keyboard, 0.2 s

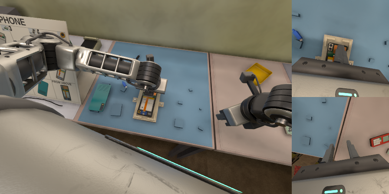R 275 409 168, 6 95 30, 94 -15 29, 40. L 28 471 310, 9 92 37, 97 -1 -23, 0. Base. Head 22 60. Camera 501, 0 87 50, 100 0 0

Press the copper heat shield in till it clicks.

L> d1 r12
